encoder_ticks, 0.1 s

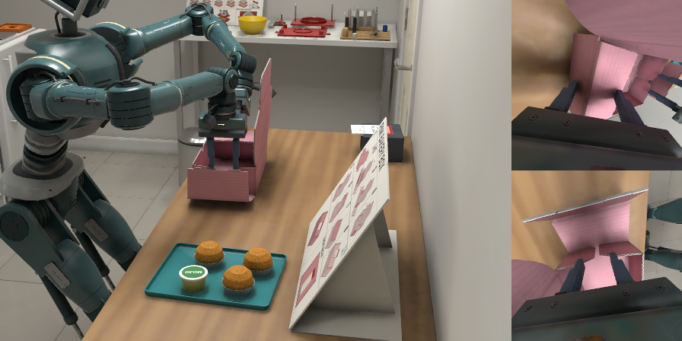R joints 100 36 -96 104 -83 87 -24, 444 -123 87, 1 0 -100, -100 -3 -1, 46. L joints 109 48 -117 109 -59 48 -133, 436 101 77, 1 -55 -84, 2 -84 55, 68. Torso joints 338. Base. Camera 762 -1706 723, -14 92 -38, 99 15 0
3182,2453,951,3230,1102,3040,1771,46,3292,2593,721,3291,1379,2594,538,68,338,0,0,2048

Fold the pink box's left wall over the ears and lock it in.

3173,2453,945,3228,1101,3035,1769,47,3328,2523,685,3285,1322,2625,625,65,337,0,0,2048
